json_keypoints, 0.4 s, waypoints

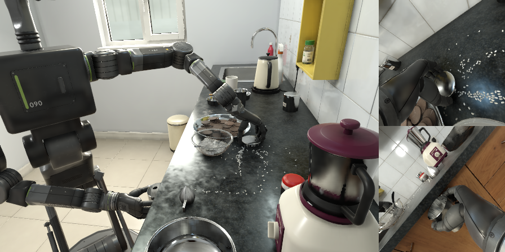R 363 220 854, 3 100 -9, 100 -3 0, 68, tips 15 6 125, 21 88 126, 4 89 125, -12 89 121, -28 89 109. L 395 638 927, 2 0 -100, -50 -86 -1, 72, tips 14 -2 124, 22 -89 125, 4 -89 125, -13 -82 121, -28 -84 109. Camera 980 -40 1410, -76 50 -42, 57 82 -6
{"right": {"points": [358.9, 100.9, 864.8, 319.0, 221.8, 854.1, 407.2, 218.8, 854.4], "thumb": [15.1, 5.5, 124.5], "index": [20.7, 88.3, 125.6], "middle": [3.9, 89.2, 125.4], "ring": [-12.5, 89.4, 121.5], "little": [-27.9, 89.4, 109.2]}, "left": {"points": [391.7, 638.6, 1047.0, 371.5, 598.5, 926.7, 417.5, 677.7, 927.4], "thumb": [14.4, -2.2, 124.4], "index": [21.6, -88.6, 125.4], "middle": [4.2, -89.1, 125.4], "ring": [-12.7, -82.0, 121.5], "little": [-27.9, -83.6, 108.9]}}

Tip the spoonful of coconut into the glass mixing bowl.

{"right": {"points": [358.9, 100.9, 865.0, 326.3, 221.6, 854.3, 399.9, 219.1, 854.5], "thumb": [15.5, 27.5, 122.5], "index": [20.7, 76.7, 125.6], "middle": [4.4, 83.0, 124.3], "ring": [-12.1, 85.4, 121.5], "little": [-27.9, 89.6, 109.5]}, "left": {"points": [428.7, 597.4, 1047.3, 412.1, 563.7, 927.0, 450.9, 630.2, 927.7], "thumb": [16.1, -33.5, 122.2], "index": [20.7, -70.7, 124.3], "middle": [3.8, -80.3, 124.7], "ring": [-12.6, -78.5, 120.8]}}
